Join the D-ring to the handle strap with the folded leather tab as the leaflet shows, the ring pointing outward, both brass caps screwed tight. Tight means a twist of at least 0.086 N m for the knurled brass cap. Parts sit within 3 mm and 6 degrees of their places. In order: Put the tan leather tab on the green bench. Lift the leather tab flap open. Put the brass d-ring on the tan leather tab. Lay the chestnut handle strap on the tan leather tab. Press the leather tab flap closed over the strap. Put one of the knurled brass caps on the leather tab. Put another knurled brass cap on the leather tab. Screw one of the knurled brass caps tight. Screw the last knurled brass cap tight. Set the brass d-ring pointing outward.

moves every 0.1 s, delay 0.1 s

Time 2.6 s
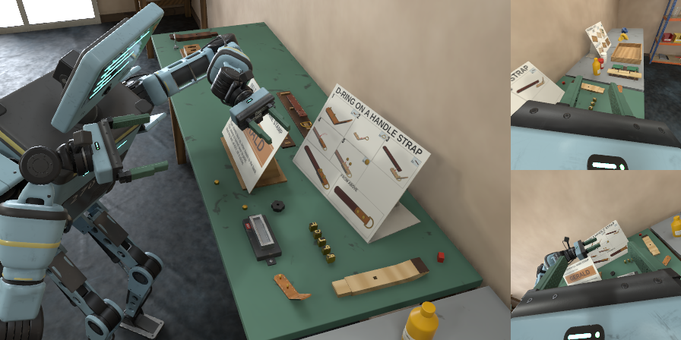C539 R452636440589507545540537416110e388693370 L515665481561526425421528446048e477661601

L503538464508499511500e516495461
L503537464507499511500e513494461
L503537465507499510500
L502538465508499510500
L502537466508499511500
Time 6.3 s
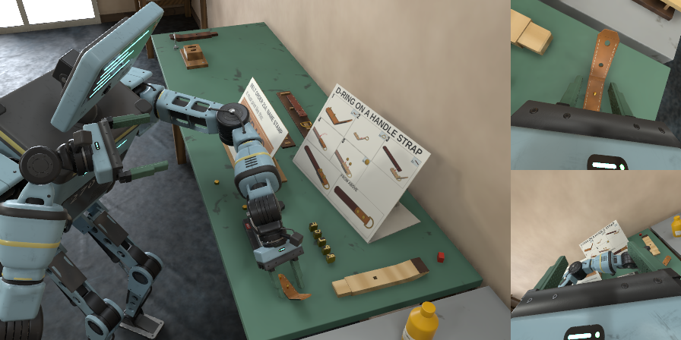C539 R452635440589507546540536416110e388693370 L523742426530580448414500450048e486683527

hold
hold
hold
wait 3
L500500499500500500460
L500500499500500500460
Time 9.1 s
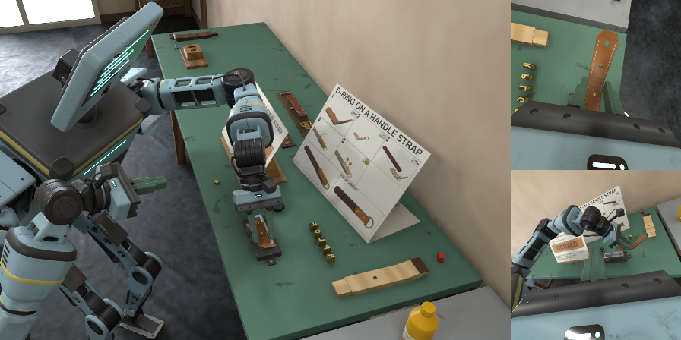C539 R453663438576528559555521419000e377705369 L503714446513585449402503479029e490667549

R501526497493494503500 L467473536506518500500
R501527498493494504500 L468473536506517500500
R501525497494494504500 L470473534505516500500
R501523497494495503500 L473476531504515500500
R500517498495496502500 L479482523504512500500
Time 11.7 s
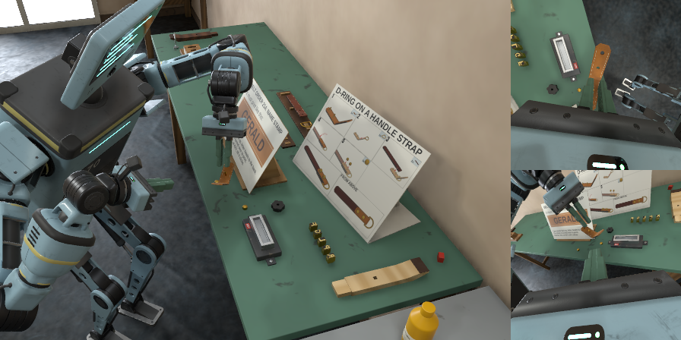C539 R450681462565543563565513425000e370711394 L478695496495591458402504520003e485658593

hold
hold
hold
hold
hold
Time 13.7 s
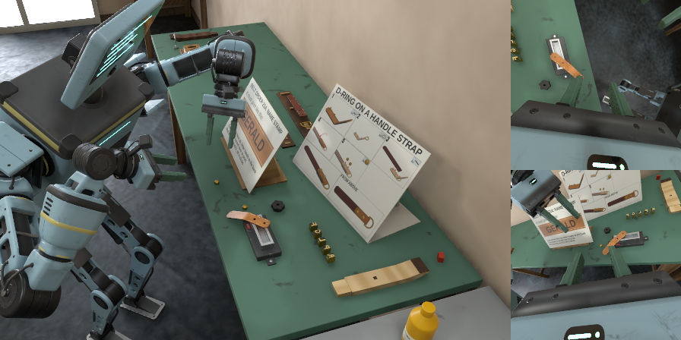C539 R455676471570552550547519414046e383702395 L475681501484585449402490514048e483658601

R517497524500516510500 L493462519492497513500e493499522
R519504522500516511500 L495465518492496513500e492499523
R522513518501516511500 L497469517492496513500
R524520514501516510500 L498473516492496513500
R526528510500516510500 L500475515492496513500
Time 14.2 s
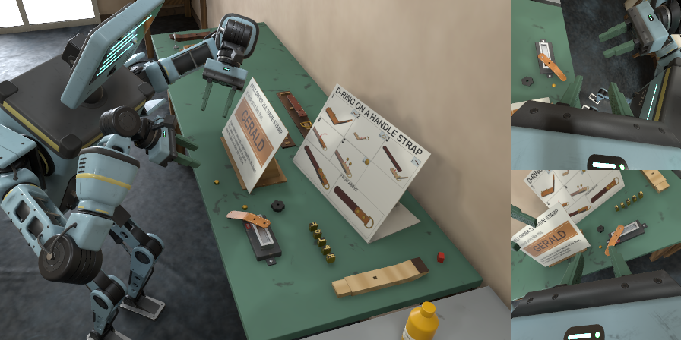C539 R465679482570566529515526405046e405689407 L472662511470570435405470511048e479659613

R526534508500516509500 L502479514492496513500
R525541508499517508500 L503482512492497513500
R524545507498518507500 L504484511492496513500
R521545506498518505500 L506487511493496513500
R518545505497518504500 L507488510492496513500
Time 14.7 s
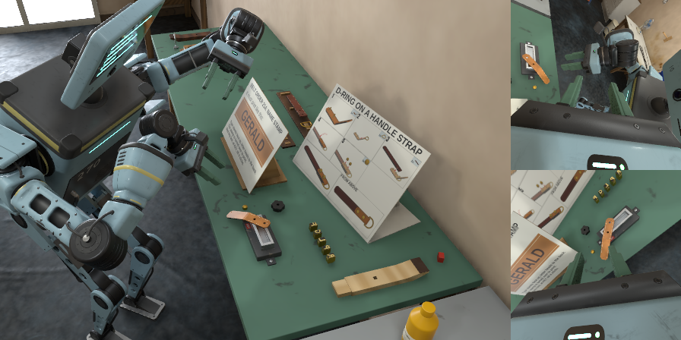C539 R479699487564577506480524405046e416691419 L473652518461551423414449510048e476664622

R513539504496518504500e513499519 L508490509492496513500
R509533504496518504500e513486517 L509492509492496513500
R507530502496517504500e512487517 L509492509493496513500
R506532501496515504500e510491516 L509492509493496513500
R506531499498509503500e506495510 L509493508493496512500
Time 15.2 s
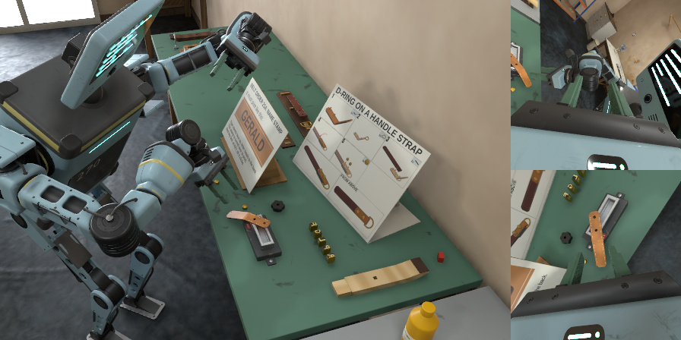C539 R485719489556581481449515415046e423691430 L478647523457530414428432512048e473670629

R506528498e501502502 L508494507493496510500
R505522498500501500500 L505495506495498508500
R503515498 L503496504497499505500
L503498502498499503500
R500502499
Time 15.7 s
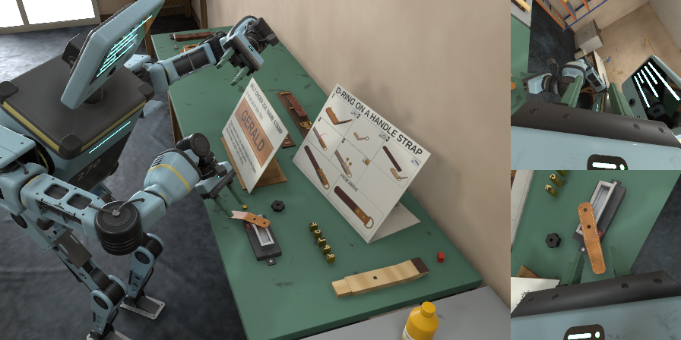C539 R487731489553581476444513418046e424692433 L481644526458515410438423516048e470673634

R500500500
hold
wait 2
R505506501501499501500
R509511501
R509513499
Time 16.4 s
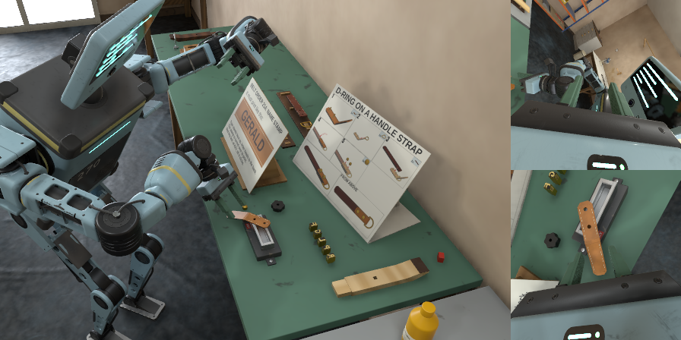C539 R489732489553582477445513418046e424692433 L481644526459514410438423516048e470674634

R508512498500499500500
R505508498
R503505498
hold
R501501500
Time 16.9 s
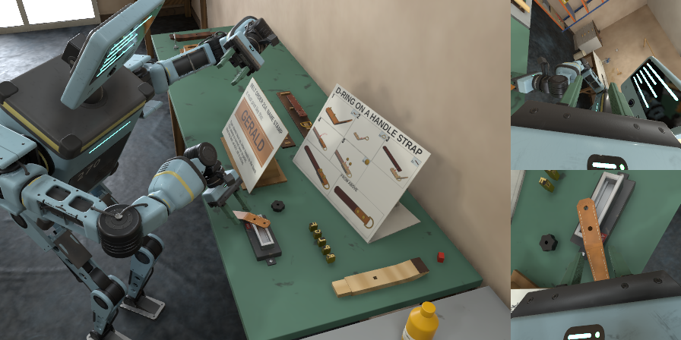C539 R492737488553582478445513417046e424695433 L481644526459514410438423516048e470674634

R500500500500500500460
R500500500500500500460
R500500500500500500460
R500500500500500500470
hold
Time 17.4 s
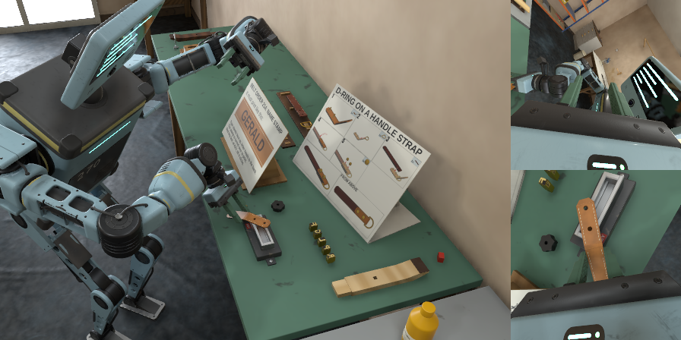C539 R492737488553582478445513417029e424695434 L481644526459514410438423516048e470674634

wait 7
R499492500 L500501500
R498482500 L501501500
R497473501 L502502500
R496468502501500500500 L502503499
R493464505503498499500 L502503499
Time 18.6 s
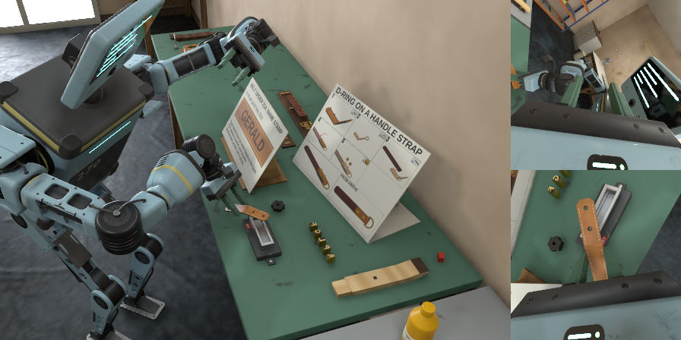C539 R491729488553582478446513417029e424692433 L482645526459514410438423516048e470674634

R490462508505496497500 L502503499
R486463512508494494500 L502503500
R483464515511491492500 L502503500
R483466516512490492500 L502503500500499501500
R484469516513490492500 L502503499
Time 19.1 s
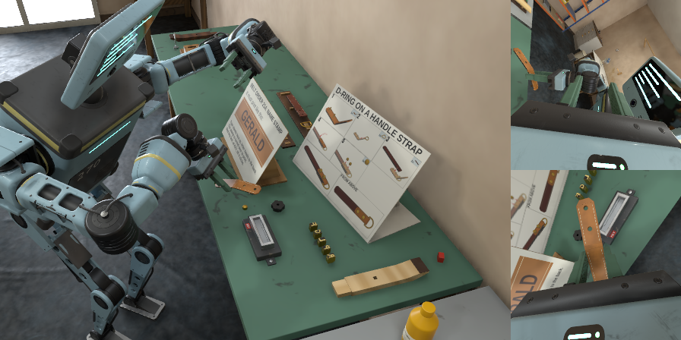C539 R483707495563578499459532415029e421686426 L483646526459514410439423516048e470675634

R488473516513490491500e490502485 L503502500
R491476515512490490500 L503502500
R494478513512490490500 L502503499
R495480513512490490500 L502503499499500500500
R497482512512491489500 L503502500
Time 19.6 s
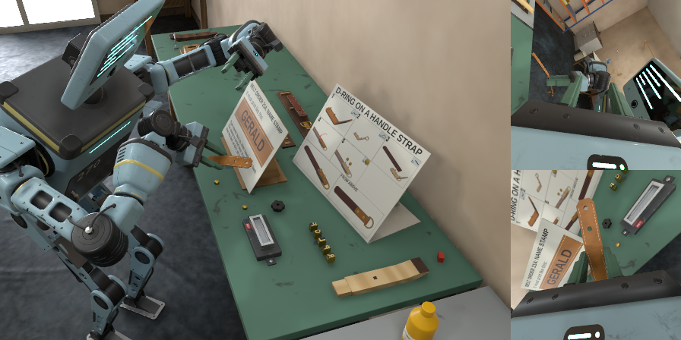C539 R478695501572565525479555419029e417688420 L484648526459514410439423516048e470675634

R499482511512491489500 L503502500
R501484511512490489500 L503502500
R502485510512491489500 L503502500
R501485509512491489500 L504501500500499500500
R501485510512491489500e489519494 L504499500
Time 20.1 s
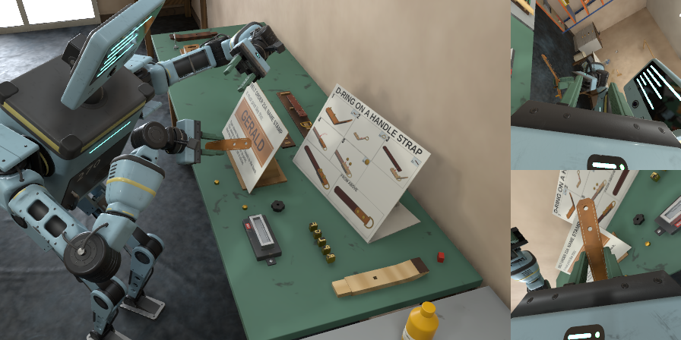C539 R478685508576539552507574434029e411700416 L486649526460513409439423516048e471676634

R501485509511491489500 L503498500
R501487507510492490500 L502498500
R501491505508494493500
R500494504506496495500 L501499500
R500496502
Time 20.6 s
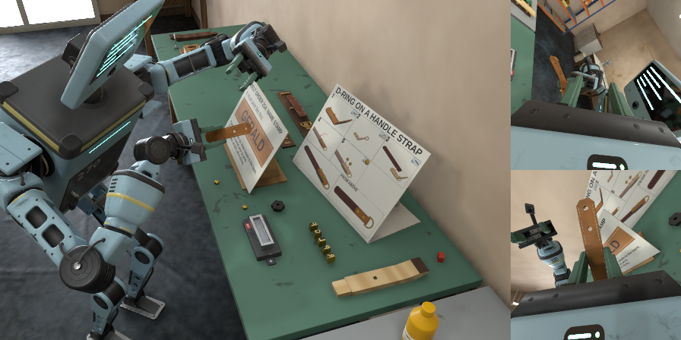C539 R478679511573519566526582448029e408706415 L487648526460513409439423516048e471676633

hold
hold
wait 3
B499501500
B497504500
L500500501 B495508500
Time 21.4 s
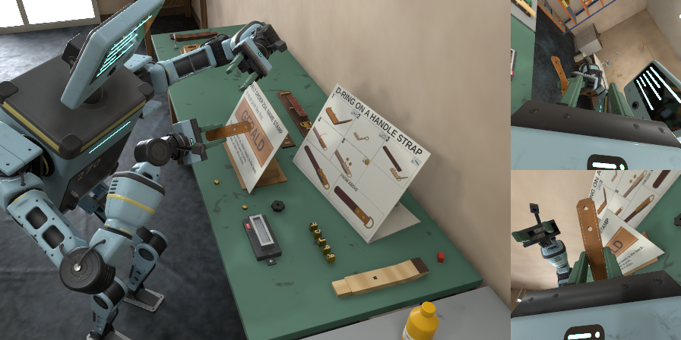C539 R478679512572517567527582450029e407708415 L487648526460513409439423516048e471675633

B493512500
B490515500
R500500501 B488518500
B486521500
B485524500
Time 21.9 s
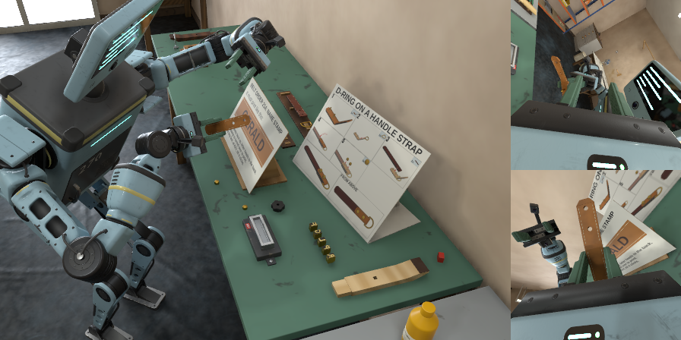C539 R477679521572517567527582450029e407708423 L486648535460513409439423516048e470675641

B483527500
B481529500
B479532500
B478534500
B478535500
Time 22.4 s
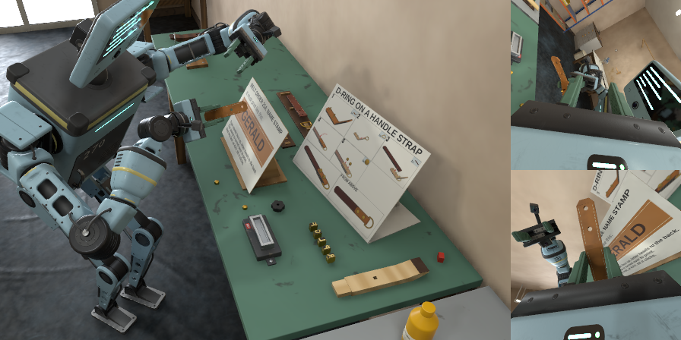C539 R474679539572517567527582450029e405708440 L484648553460513409439423516048e468675659

B477536499
B476538499
B475539500
B474539500
B474540500
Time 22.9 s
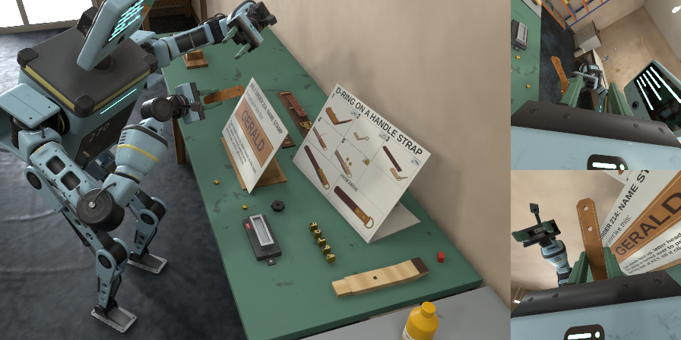C539 R472679563572517567527582450029e402708464 L481648577460513409439423516048e466675682

B475539500
B475539500
B475539500
B475538500
B476537500
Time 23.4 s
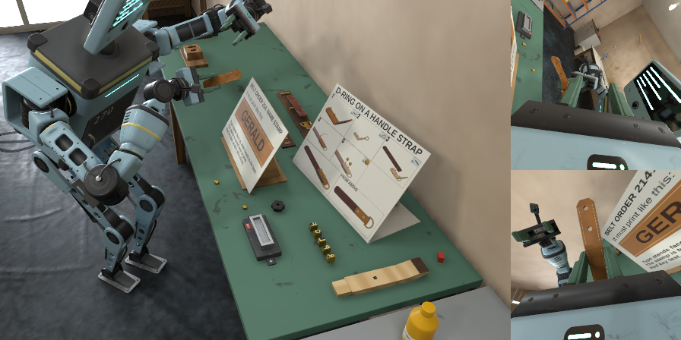C539 R469679588573517567527582450029e399708489 L478648602460513409439423516048e463675707

B477535500
B479533500
B480531500
B481529500
B482527500
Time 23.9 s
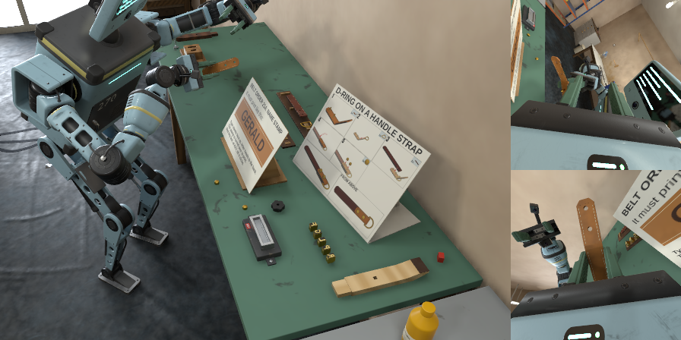C539 R467679609573517567527582450029e396708511 L476648623460513409439423516048e460675729

B484525500
B486522500
B488519500
B490515500
B493512499
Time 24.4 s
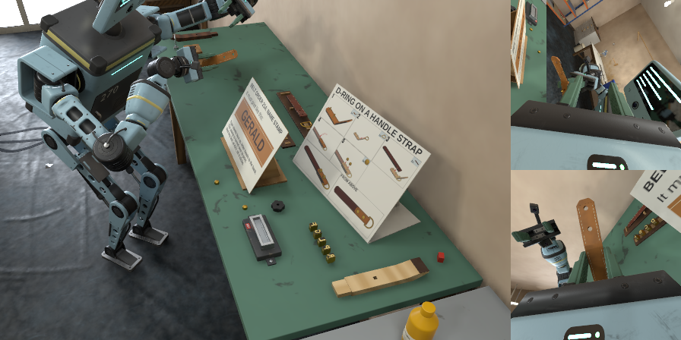C539 R465679624573517567527582449029e394708528 L474648639460513409439423516048e458675746

B495509499
B497505500
hold
hold
hold
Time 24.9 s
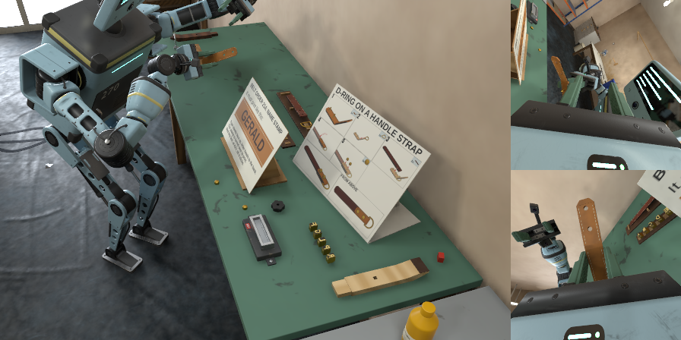C539 R465679627573517567527582450029e394708531 L474648641460513409439423516048e458675749

hold
hold
hold
hold
R504501501501501500500 L506511498498499503500
R509503503502503501500 L512524496496498507500
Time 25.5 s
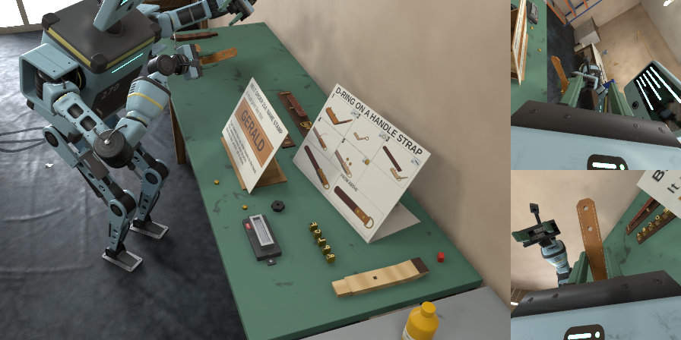C539 R465679627573517567527582450029e394708530 L474648641460513409439423516048e458675749

R513505506503504501500 L518536495494498511500
R516506506504505501500 L521541495492498513500
R515506507504506501500 L520545496492497514500
R513505506504506501500 L517546499492497515500
R511505507504505501500 L510545507491497515500
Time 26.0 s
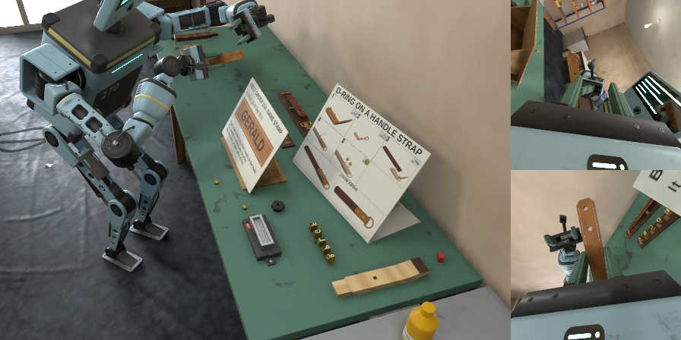C539 R471681630577515562522585452029e398713537 L483666639462495407454414524048e457686750

R510505507505505501500 L502542515491497515500e486516514
R509505508505505500500 L492538524492496515500
R509505508504504500500 L485532530492497514500
R509504508e505504511 L481526526493498512500
R509503506501501500500e505499507 L482519518494498509500
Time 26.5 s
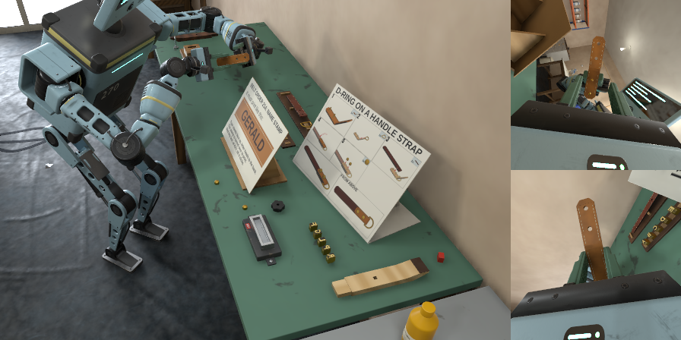C539 R477683634582511556516589458029e400720547 L482687648473470408477410536048e448693758

R507501504 L488508505496499505500
R504500502 L494500495
R502500501 L498498493
L499499497
hold
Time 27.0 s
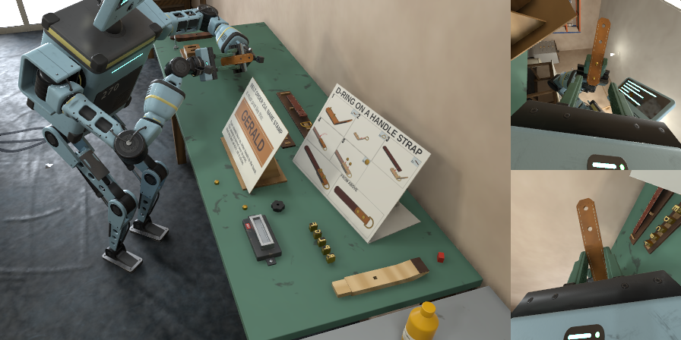C539 R480684636583511555516590459029e401719549 L477692651478462410484410542048e445694761

hold
L499498495
L497497489500500501500
L496495484501501501500
L496494483501501501500
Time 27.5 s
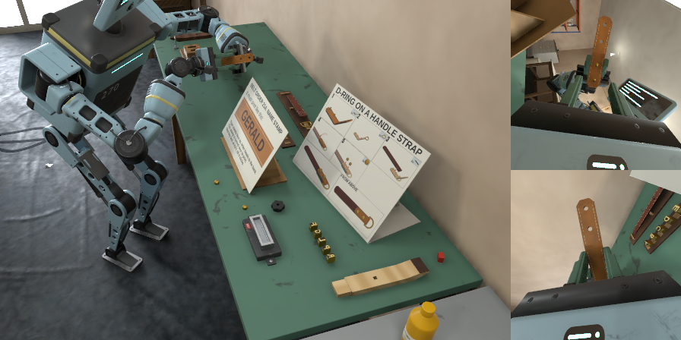C539 R480684636583511555516590459029e401719549 L476691647477463410485410541048e446695759

L496494484
L496495487
L497496489
L498497491
L499498493
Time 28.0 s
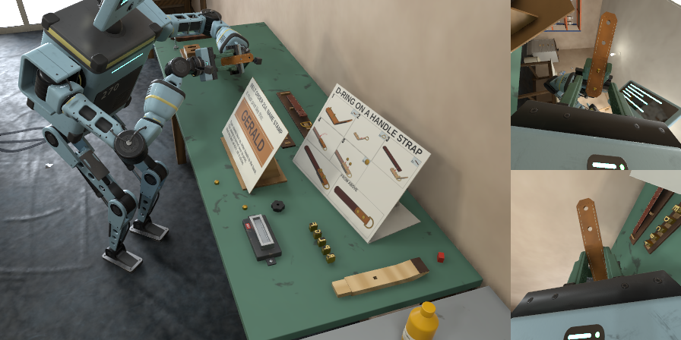C539 R480684636583511555516590459029e401719549 L474688640477463410486410541048e449697757

L499498496
L499499498
hold
hold
L500500500500500500460
L500500500500500500460
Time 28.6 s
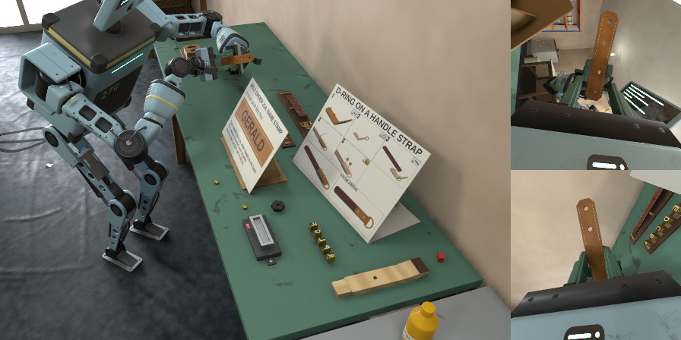C539 R480684636583511555516590459029e401719549 L474687639477463410486410541048e450698756

L500500500500500500460
L500500500500500500468
hold
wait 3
R500500500500500500517
hold
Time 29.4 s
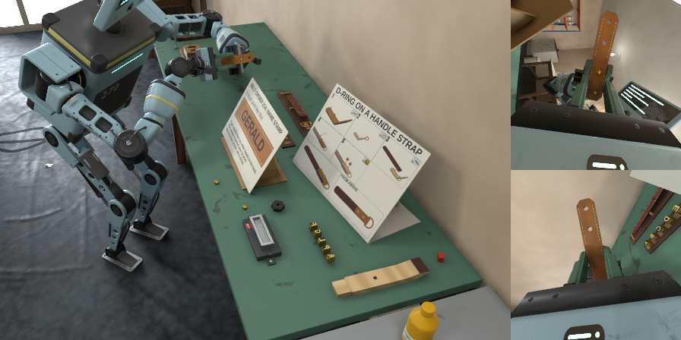C539 R480684636583511555516590459029e401719549 L474687639477463410486410541029e450698756

hold
hold
R496499498 L503501501500500499500
R489498493 L507502504501501497500
R480499489499499500500 L507501502502503493500
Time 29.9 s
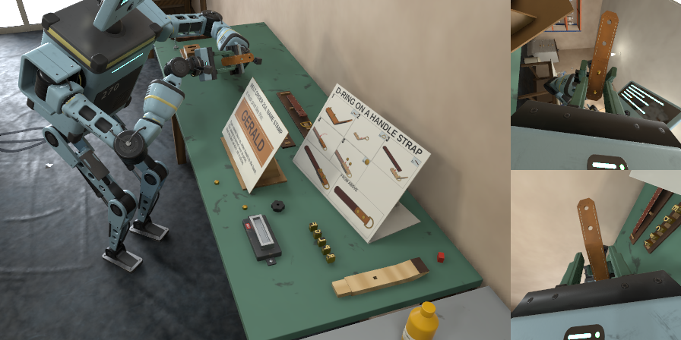C539 R479684635583511555516590459046e401720549 L474688639477463410485410541029e450698756

R472500487496497500503 L503499495504505487500
R466502489493494500500e486490472 L499497490505506484500
R463504492489491500500e486481468 L498497489505506483500e513493487
R463507496486489501500e487477469 L497499490505506483500
R465507498486488501500e488476473 L497500492505506483500
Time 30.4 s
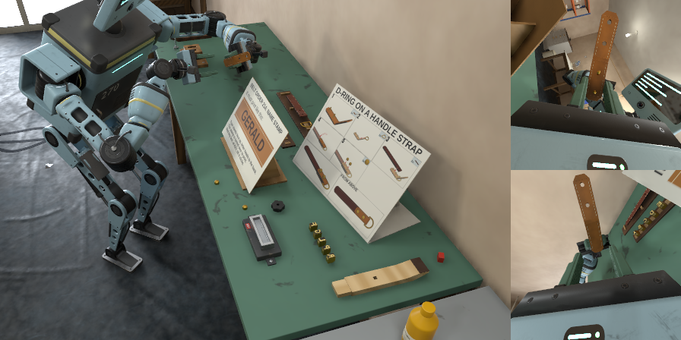C539 R462685629577518561521584450049e395717536 L475687636461478411466413536029e455696751

R468508499485488500500e489475476 L496502494505506483500
R471509498485488500500e490475479 L494504496505506484500
R473508497485488501500e491474481 L492507497505506483500
R476508497486488501500e492474484 L491510498504506483500
R480507497486488501500 L489513498504506483500
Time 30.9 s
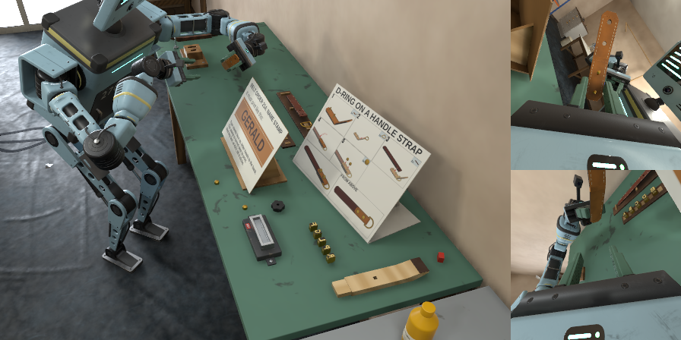C539 R446690628563536569534568435049e389704524 L472690633448502415444424533029e459692746

R482507496486488501500 L488517499505506483500
R484507495485488500500 L487519499506506483500
R485507495485488500500 L486521499505506483500
R487507495485488501500 L485521499505506483500
R488507494486488501500 L486522499505506483500
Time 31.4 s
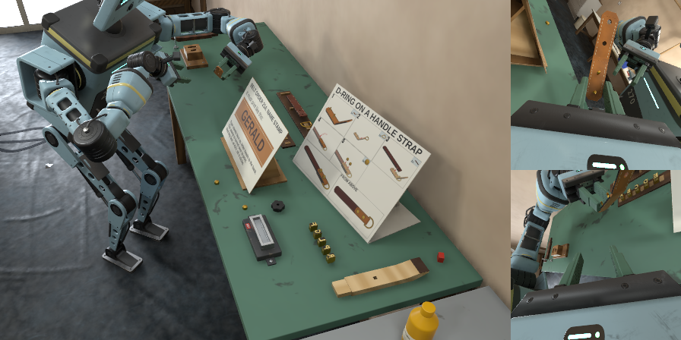C539 R437694625548554569549549428049e387692519 L465699633443527422426442534029e461690744

R489507494486488501500 L487522499505506483500
R490507493485489501500 L488521499505506483500
R490507493485489500500 L489521499505506483500
R491507493486489500500 L490521499505506483500
R492507493486488501500 L492520499505506483500e504492494
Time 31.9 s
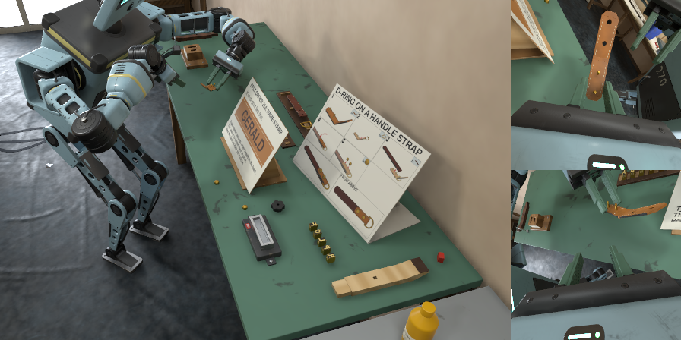C539 R431698621534572561565529430049e388684519 L459711632447551432415464539029e462689742

R493506492485488501500 L493520499506506483500
R493506492485489500500 L493519498505506483500
R493506492485489500500 L493520498505506483500
R492507492485489501500e506485505 L494522499505506484500
R492506492485488501500e506483506 L494524499506506484500
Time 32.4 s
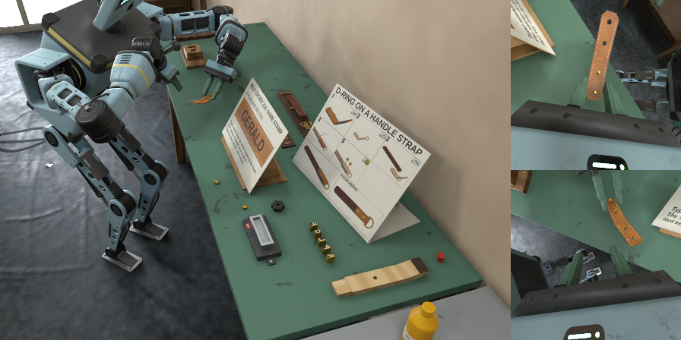C539 R427702616521588543580509441049e392675523 L455723631461574445412489547029e465685738

R494505492486489500500 L495527499504505486500
R494505492487490500500 L497529500503503490500
R495504494489491500500 L498526500501501495500
R496503495492494501500 L499519500
R498502497495497501500 L500510500500500500500
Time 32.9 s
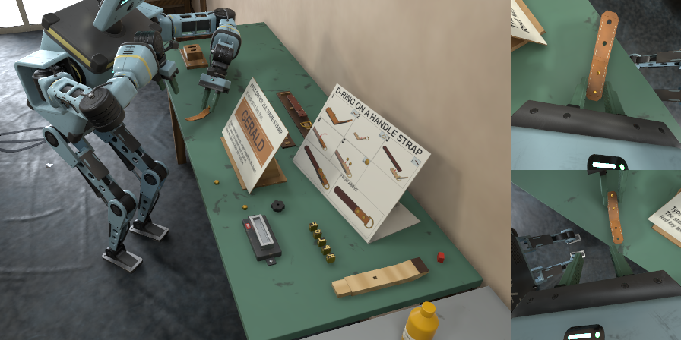C539 R424704613516595527589498455049e394670526 L453736630471582451414500551029e467688735

R499501499 L500504501
hold
L500500500
hold
L501502500
L503507500
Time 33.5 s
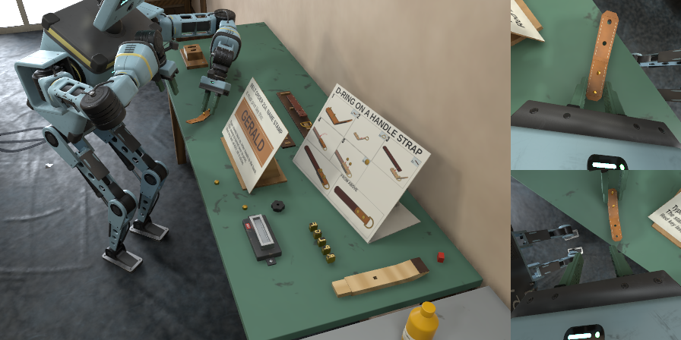C539 R424704612515596525590497456049e395669526 L453738631471582451414500551029e466689735

L504509500
L504506500
L503503500
hold
hold
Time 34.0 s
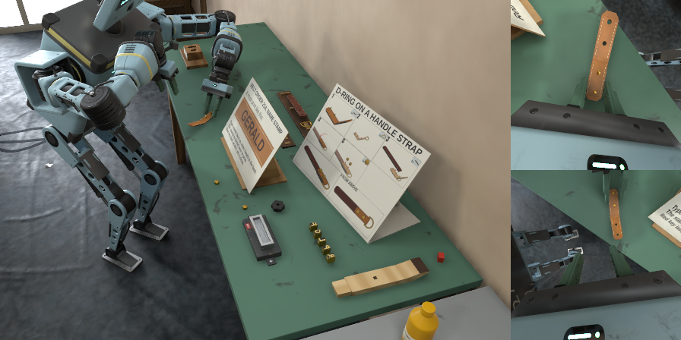C539 R424704612515596525590497456049e395669526 L455741631471582451414500551029e466690735

hold
L499501500
L499503500
L500505500e501497498
L500505500e501497498
L500504500e500501499
L500500500
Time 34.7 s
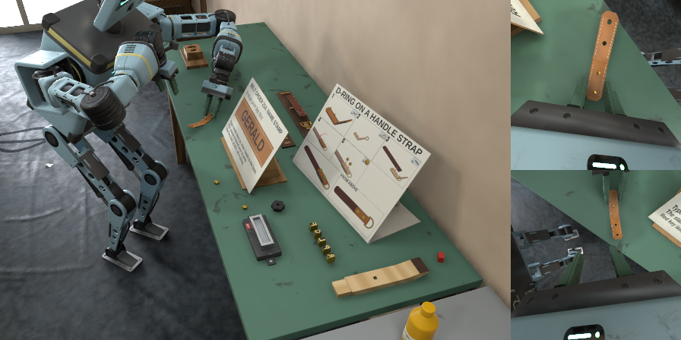C539 R424704612515596525590497456049e395669526 L455742631471582451414500551029e467689735

hold
hold
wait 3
L500500500500500500519
hold
hold
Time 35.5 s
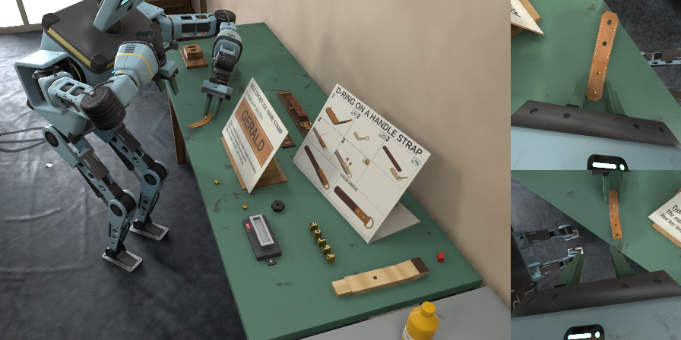C539 R424704612515596525590497456049e395669526 L455742631471582451414500551044e467690735

hold
R501501500 L500498500
R503503499 L501491501
R505506499501501500500 L502483503
R508509498 L502476505
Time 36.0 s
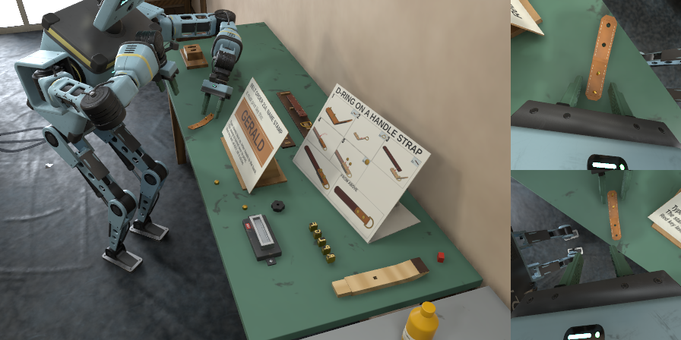C539 R424705612515596525590497456049e395670526 L455741631471582451414500551048e466689735

R510512498501501500500 L504470505500500500508
R511512498502501499500 L509468504500498500500
R511512498502502499500 L517471502500495500500
R510511498 L530484498500491500500e500491501
R511511498501501500500 L543497493499486500500e502495496
